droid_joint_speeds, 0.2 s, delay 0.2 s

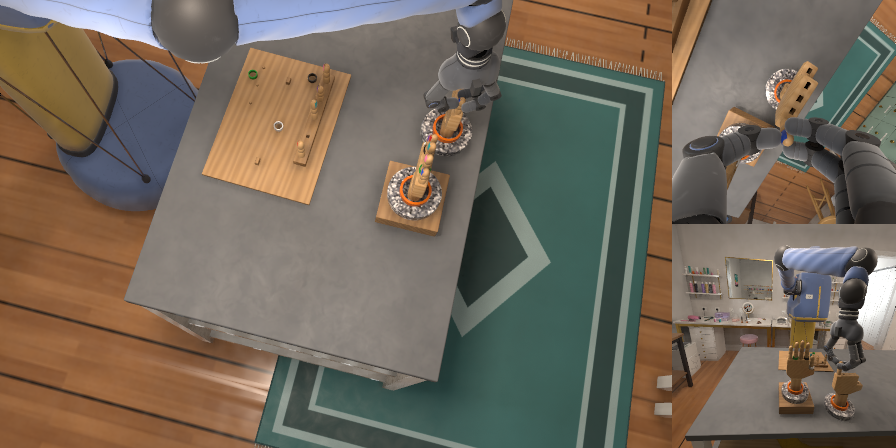R joints 105 16 -120 58 -72 24 109, 1024 -169 1029, 7 1 -100, 91 41 7, 1, tips 0 -14 158, 15 10 160, -15 10 160. Torso joints 729. Base. Camera 884 -809 2147, -5 29 -96, 98 20 1

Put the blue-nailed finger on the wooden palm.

[0.00, 0.00, 0.00, 0.00, 0.00, 0.00, 0.00, 0.96, 0.000, -0.030, 0.008, 0.000, 0.034, 0.007, 0.000, 0.037, 0.005, 0.000, 0.000, 0.000, 0.00]
